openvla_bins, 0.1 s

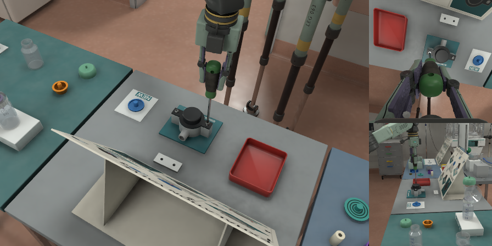R 63 -105 756, -4 64 76, -97 -22 14, 31. Camera 734, 2 -63 -77

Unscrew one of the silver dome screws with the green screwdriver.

128 128 128 128 128 128 46
